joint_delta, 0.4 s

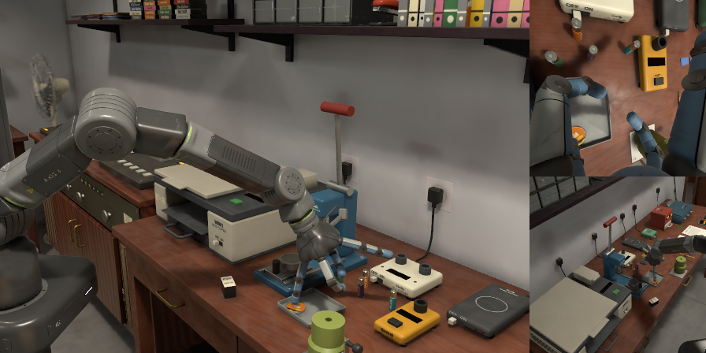R joints 7 49 34 81 120 -35 -36, 706 155 74, 53 0 -85, 1 -100 0, 47, tips 0 -32 134, 115 0 129, 0 31 132, -115 0 129. Camera 685 -825 617, -14 94 -30, 99 15 -1

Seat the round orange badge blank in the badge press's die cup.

R493527496471496498492499t500501499i500500499m500501500r501500500
